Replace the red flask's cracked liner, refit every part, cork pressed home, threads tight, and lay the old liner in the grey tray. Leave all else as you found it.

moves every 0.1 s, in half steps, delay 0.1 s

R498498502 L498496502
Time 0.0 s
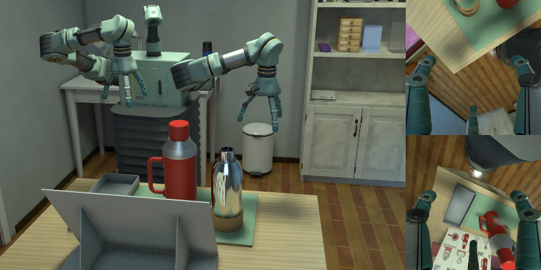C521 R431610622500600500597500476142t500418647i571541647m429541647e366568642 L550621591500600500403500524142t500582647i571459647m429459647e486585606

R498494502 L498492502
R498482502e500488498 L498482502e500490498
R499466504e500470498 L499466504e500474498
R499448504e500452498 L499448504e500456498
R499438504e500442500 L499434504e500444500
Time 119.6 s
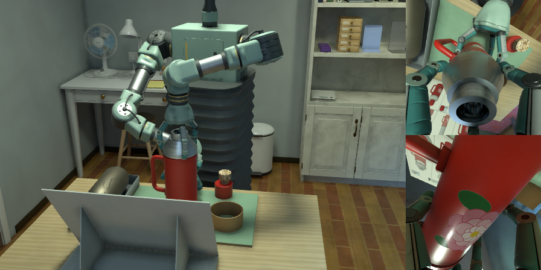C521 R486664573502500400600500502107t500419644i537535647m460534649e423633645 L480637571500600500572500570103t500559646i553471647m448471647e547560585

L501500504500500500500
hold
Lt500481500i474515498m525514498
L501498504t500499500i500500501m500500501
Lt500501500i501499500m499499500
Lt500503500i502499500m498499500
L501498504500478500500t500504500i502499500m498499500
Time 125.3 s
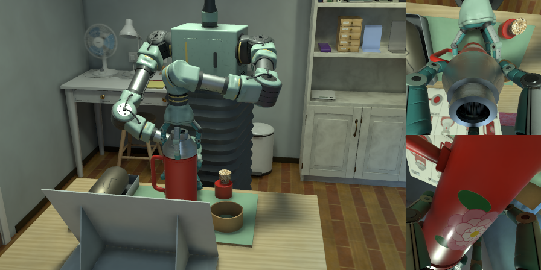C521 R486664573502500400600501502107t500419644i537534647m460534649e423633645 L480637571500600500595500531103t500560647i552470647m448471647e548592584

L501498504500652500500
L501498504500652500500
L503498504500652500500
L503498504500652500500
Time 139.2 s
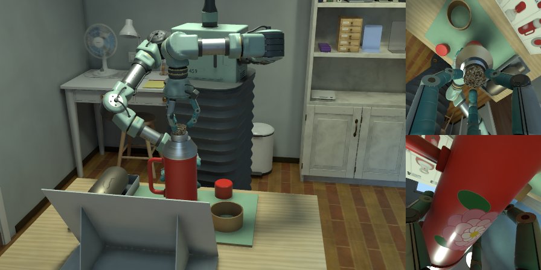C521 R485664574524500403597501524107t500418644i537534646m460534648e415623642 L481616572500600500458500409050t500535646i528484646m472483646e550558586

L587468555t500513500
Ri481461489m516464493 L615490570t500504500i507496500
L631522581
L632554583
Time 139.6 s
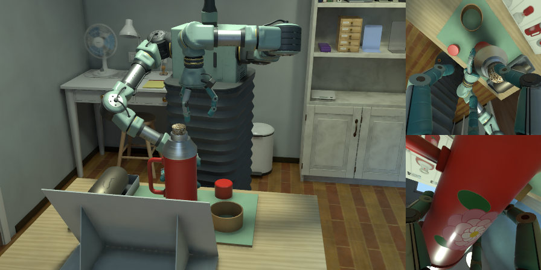C521 R485664574524500403597500524107t500418644i537534646m460534648e415623642 L495611580500600499458499409083t500551646i542475646m457476646e562554587

L615594574
L590626559
L555646538
L527652521
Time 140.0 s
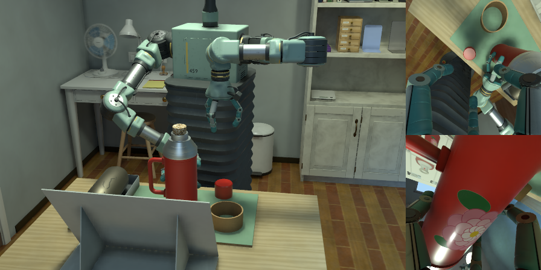C521 R486664574524500403597501524107t500418644i537534646m460534648e415623642 L514627591500600499458499409084t500551646i543475646m457475646e583564589

L508656511
L501654506
L499650506
L499640506
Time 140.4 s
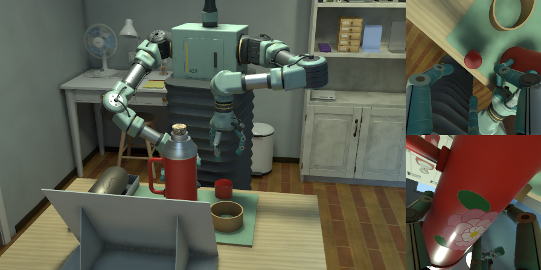C521 R485664574524500403597501524107t500418644i537534646m460534648e415623642 L516654593500600500458500409084t500551646i543475646m457475646e585580588

L501614504
L498580502
L500544502
hold
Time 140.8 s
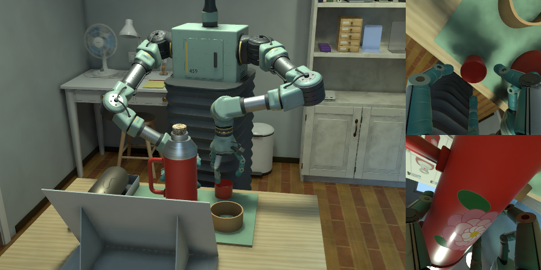C521 R486664574524500403597501524107t500418644i537534646m460534648e415623642 L516673593500600500458500409084t500551646i543475646m457475646e583594589

hold
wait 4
L496496503
hold
hold
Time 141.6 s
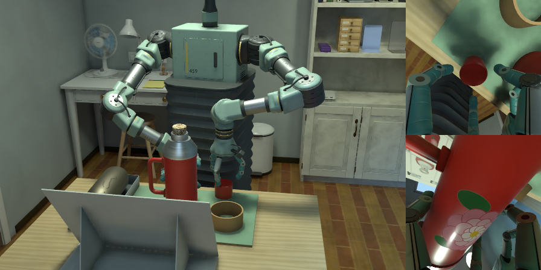C521 R486664574524500403597501524107t500418644i537534646m460534648e415623642 L516674593500600500458500409084t500551646i543475646m457475646e583595589

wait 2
L498502502
L498510502
L498522502
L500532502
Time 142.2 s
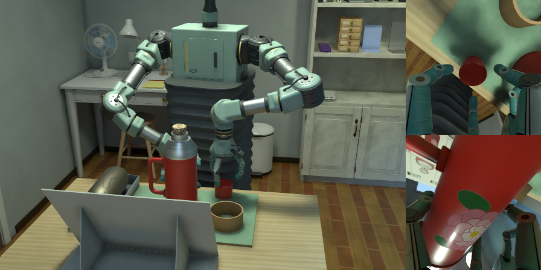C521 R486664574524500403597501524107t500418644i537534646m460534648e415623642 L516675593500600500458500409084t500551646i543475646m457475646e583596589

L500540502
L500540502
L499534504
L499524504
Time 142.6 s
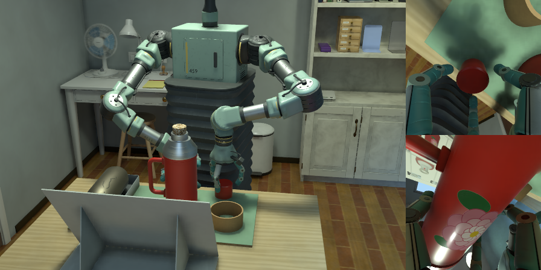C521 R486664574524500403597501524107t500418644i537534646m460534648e415623642 L516681593500600500458500409084t500551646i543475646m457475646e582600590

hold
hold
hold
hold
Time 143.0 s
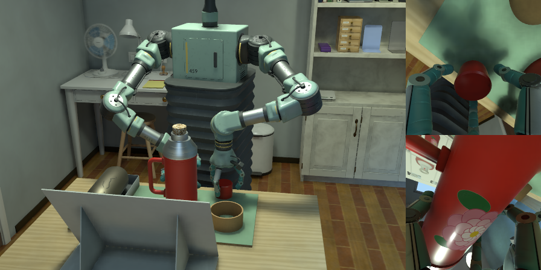C521 R486664574524500403597501524107t500418644i537534646m460534648e415623642 L516685593500600500458500409084t500551646i543475646m457475646e582602590

Lt500491500i493504500m507504500
L500494502t500488500i490506500m511506500
Lt500488500i490506500
Lt500488500i490506500m510506500
Lt500489500i490506500m510506500
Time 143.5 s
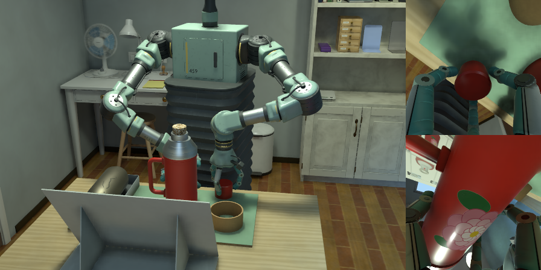C521 R486664574524500403597501524107t500418644i537534646m460534648e415623642 L516684593500600500458500409062t500539646i534480646m466480646e582602590

Lt500498500i499501500m501501500
L498498502t500488496i483510494m517510494
L498496502t500475490i468519484m532519484
L498482502t500466484i458524474m542524474
L498458502i459523475m541523475
L498424502t500468485
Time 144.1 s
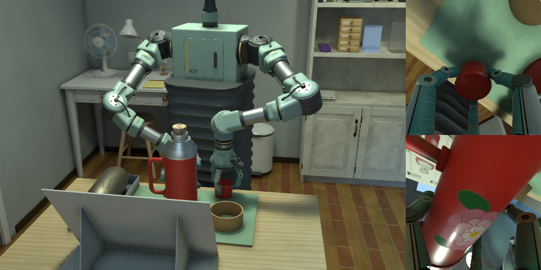C521 R486664574524500403597501524107t500418644i537534646m460534648e415623642 L516684593500600500458500409056t500535646i532482646m468482646e582601590

L499392504
L498366502
L498352502
L498346502e505400493
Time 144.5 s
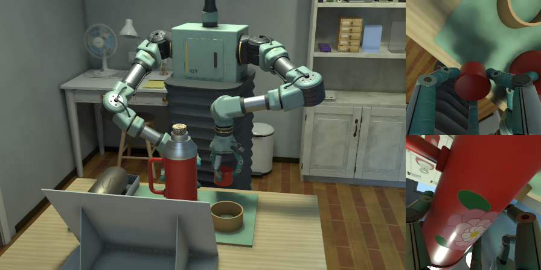C521 R486664574524500403597501524107t500418644i537534646m460534648e415623642 L516668593500600500458500409055t500534645i531481646m468482646e584592589

L498344502502494500500
L496344503502466500500
L494344499502432500500
L482344493500396498500
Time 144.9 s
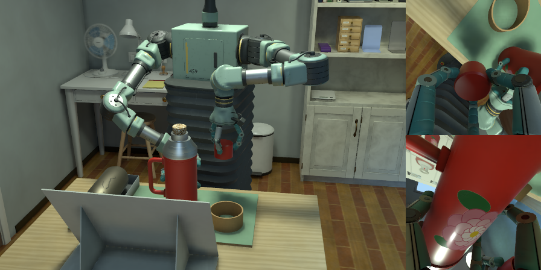C521 R486664574524500403597501524107t500418644i537534646m460534648e415623642 L516643593500600500463500407055t500534645i531481646m468482646e586576588

L468346484500376498500
L450356476500364500500
L436374468500360500500
L429406464500358500500
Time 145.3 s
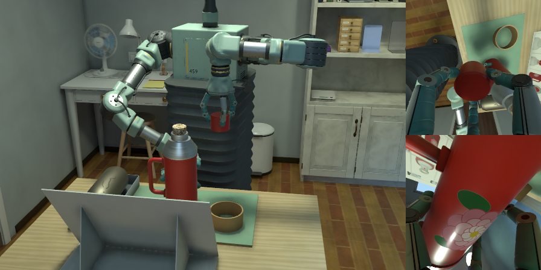C521 R486664574524500403597501524107t500418644i537534646m460534648e415623642 L512617590500600500527500404055t500534645i531481646m468482646e581564588

L427440462500358500500
L426478460500358500500t500470486m541522474
L428506460500358500500
L428516460500360500500
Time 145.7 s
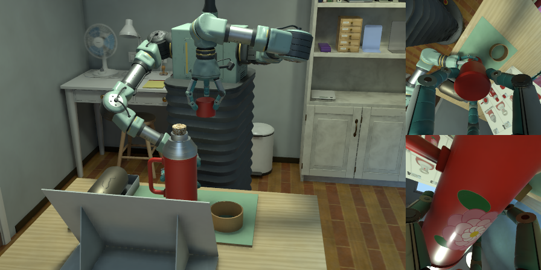C521 R485664574524500403597501524107t500418644i537534646m460534648e415623642 L500605583500600500589500455055t500534645i531481646m468481646e569560586

L429514462500360500500
L431506463498360500500
L436500466498362500500e423536495
L450498474498382500500e423556495
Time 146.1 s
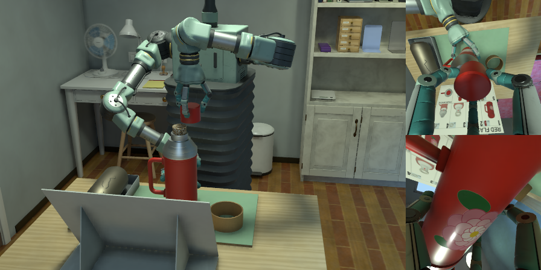C521 R485664574524500403597501524107t500418644i537534646m460534648e415623642 L488608576500600501594500535055t500534645i532482646m469481646e555564584

L464498483500410500500e434568497
L480500492500446500500e455552499
Le478528501
L498498502498492500500
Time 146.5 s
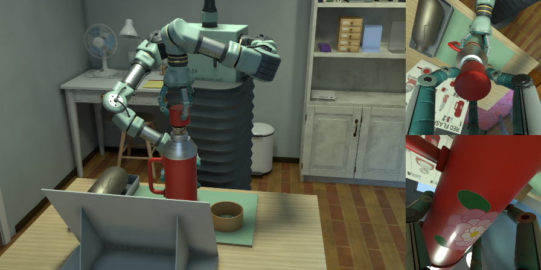C521 R485664574524500403597500524107t500418644i537534646m460534648e415623642 L480608572500600501559499581055t500534645i532482646m469481646e545574584

L501496504
Li458522475m541522475
hold
hold
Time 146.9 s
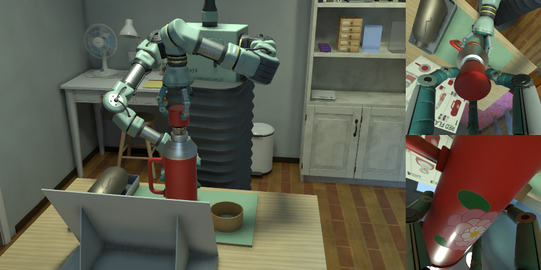C521 R485664574524500403597501524107t500418644i537534646m460534648e415623642 L480608572500600500556500583055t500534645i532481646m469481646e544575584

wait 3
L502500502
L502506500
L502526500
L500544502
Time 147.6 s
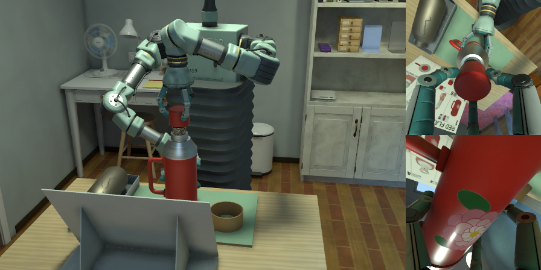C521 R485664574524500403597501524107t500418644i537534646m460534648e415623642 L480609571500600500556500583055t500534645i532481646m469481646e545575584

L501548504
L501540504
L501528504
L501518504
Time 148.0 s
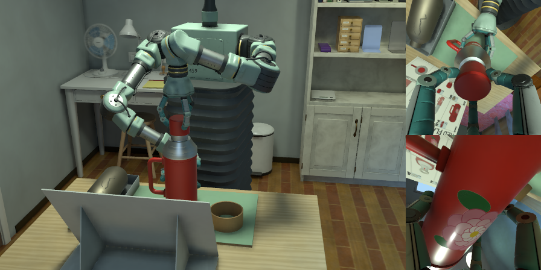C521 R485664574524500403597501524107t500418644i537534646m460534648e415623642 L481616571500600500556500583055t500534645i532481646m469481646e545581584

L499508504
hold
hold
L500498502
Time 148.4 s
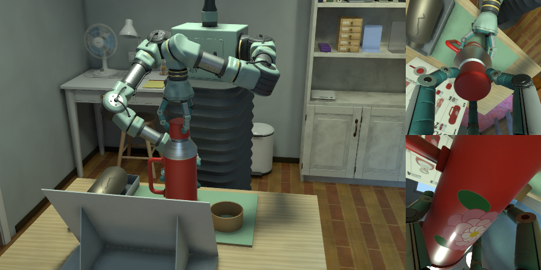C521 R485664574524500403597501524107t500418644i537534646m460534648e415623642 L480618571500600500556500583055t500534645i532481646m469481646e545584584

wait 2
L501500504
L501504504
L501506504
L500506502500506500500
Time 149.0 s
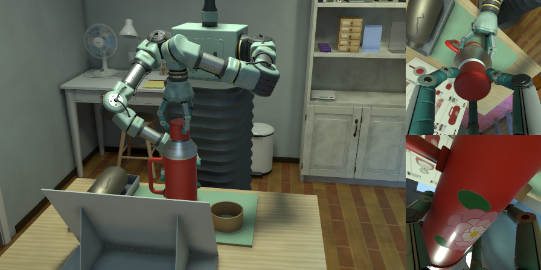C521 R485664574524500403597501524107t500418644i537534646m460534648e415623642 L480619571500600500556500583055t500534645i532481646m469481646e545584584

L500504502500540500500t500471487i458521475
L502504502500578500500e510478498
L502504502500616500500
L502504502500638500500
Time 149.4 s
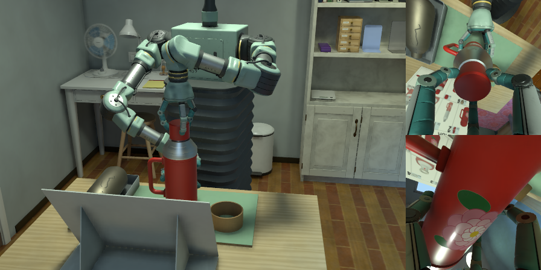C521 R485664574524500403597501524107t500418644i537534646m460534648e415623642 L480620571500600500575500566055t500534645i531481646m468481646e546583584

L502504502500648498500
L500504502500652498500
L500504502500652498500
L500504502502654500500i459522475m542520475
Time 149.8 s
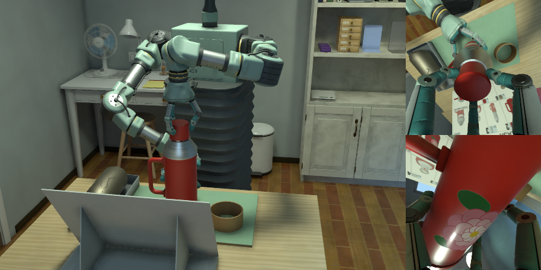C521 R485664574524500403597501524107t500418644i537534646m460534648e415623642 L481620571500600499599500488055t500534645i531480646m468482646e548577583

L500504502500654500500
L500502502500654500500
L498504502500654498500
L498504502500654498500
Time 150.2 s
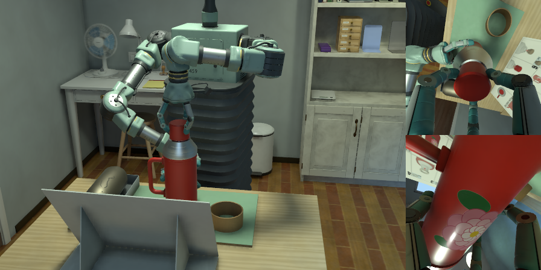C521 R485664574524500403597501524107t500418644i537534646m460534648e415623642 L480620571499600500553500415055t500534645i531480646m468481646e549571584

L499504504500654498500
L499504504500652500500
R498496502500496500500 L501504504500652500500
R498496502500494500500 L501504504500652500500
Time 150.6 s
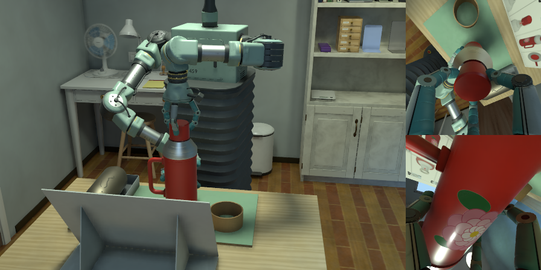C521 R485664574524500403597501524107t500418644i537534646m460534648e415623642 L480620571500600500469500405055t500534645i531480646m468481646e549565584

R498496502500492500500 L501504506500654500500e496486503
R496496503500490500500 L499504506500654500500
R496496503500490500500 L499504506500654500500i459523475m543519475
R495496503500490500500 L501504506500654500500
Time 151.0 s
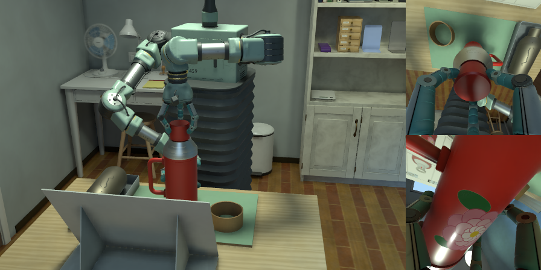C521 R486664574529500404596501529107t500418644i537534646m460534648e414622642 L480620571500600500407500464055t500534645i531480646m468481646e549561585

R496496503500490498500e484490503 L501504506500654500500
R496496503500488500500 L501502506500654500500
R495496503500488500500e480496510 L503502504500654500500
R495496503500488500500 L503502504500654500500
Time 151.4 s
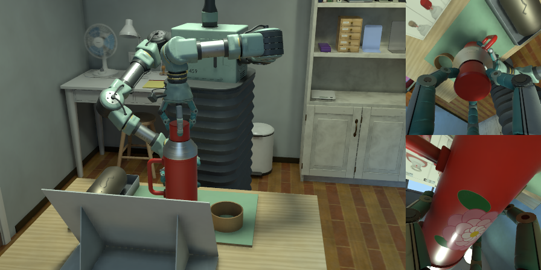C521 R485664575534500406594501534107t500418644i537534646m460534648e412621642 L480620571500600500413500549055t500534645i531481646m469481646e549558586

R496496503500488498500e480496510 L503504504500654500500
R497496505500488500500 L503504505500652500500
R497496505500488500500e484498510 L505504505500652500500
R497496505500488500500 L505502503500652500500
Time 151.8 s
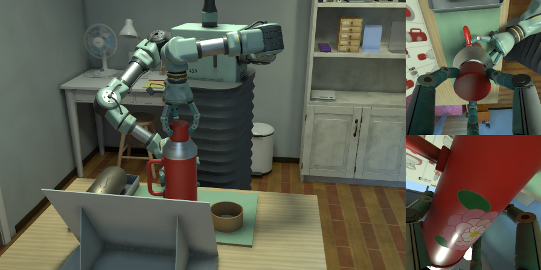C521 R485664575539500408592501539107t500418644i537534646m460534648e409620643 L480620571500600500482500598055t500534645i531481646m469481646e549555587

R497496505500490498500e484500511 L504502501500644500500
R497496505500490500500 L502502502500628500500
L503502504502588500500
R499496504500494500500e493498504 L503502504500550498500t500472488i462526475m545516475
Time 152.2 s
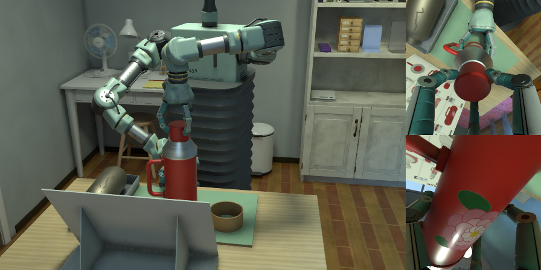C521 R485664575543500410590501543107t500418644i537534647m460534648e407620645 L480621571500600500557501582056t500533645i527476645m465485646e549552587

Li467532476m549511475
L502502502500510500500t500473489i470535476m552509474
Li471536476m553507474
Li471537476
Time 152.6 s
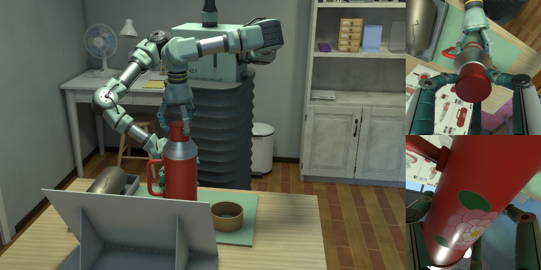C521 R485664575543501410590501543107t500418644i537534647m460534648e406620645 L480621572500600500566500575056t500533645i523473644m462488645e548552588

Rt500528506i485482496m512483498 Lt500486495i483521491m532509489
R499494506t500499500i500500501m501500500 L504500501t500499500i499500500m500501500
Rt500498500i501501500m499501500 Lt500501500i501499500m499499500
Rt500497499i502500500m497500500 Lt500502500i502498500m499498500
Rt500497499i503500499m495500500 L503496504500500500500t500503500i503499500m498497500
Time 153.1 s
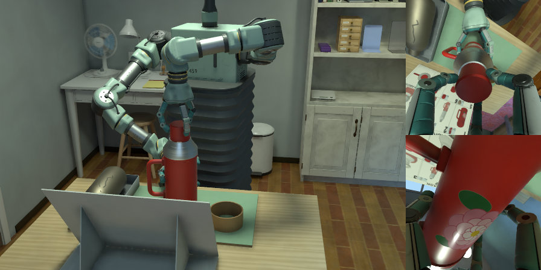C521 R485664575544500410590501544110t500416643i538536647m461536648e406620645 L480621571500600500566500575060t500535645i524472645m459489646e548552587

Rt500498500i512503500m486504500 L503486504500486500500t500508501i509499501m495493501
Rt500497501i528511498m474507498 L503468504500472500500t500516501i517495501m491488501
Rt500495498i534508497m470508496 L503450504500462500500i522499501m495490501
Rt500487492i531508492m471508491 L509434506500456500500i514503500m498493500
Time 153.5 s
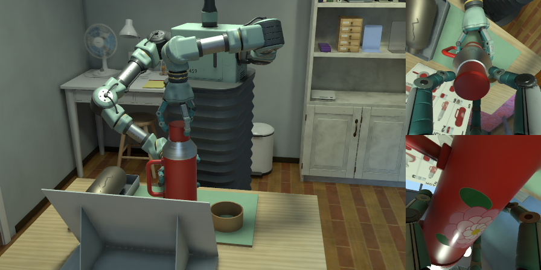C521 R484664575545500411589500545128t500412643i549540647m448539648e406620646 L481619571500600500562500578074t500543646i533470646m456482646e549551588

Rt500487491i519504493 L520424510500452500500i506505500m501496500
R497496507t500492495i510502495 L538418517500452500500
R495494513t500501501i504501498 L553418522500452500500
R488490529t500507504 L567426527500452500500
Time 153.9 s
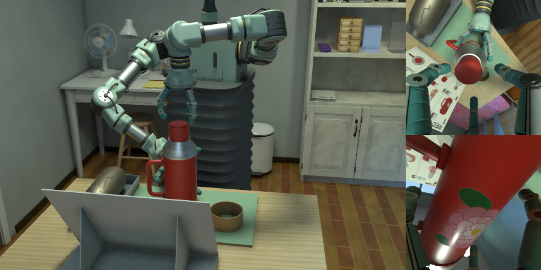C521 R484664575546500411589500546142t500399635i580547640m420547640e406620646 L483608572500600500539500592090t500552646i546472646m454474647e552544590

R479486545 L576438529500452500500e568476514
R472480561 L576456529500452500500
R471472569 L571474528500452500500i500501500
R476464572e456486532 L560488524502456500500
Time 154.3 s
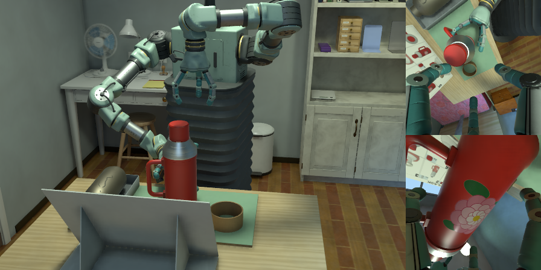C521 R481662582545501411589500545142t500406639i581547640m419547640e401619649 L495597576500600500512500599090t500552646i546473646m454474647e564539593

R482456573 L545494519502464498500
R489450574e458494541 L529496512502476498500
R490448571e458500545
R493452565e465500540 L505498505500496500500
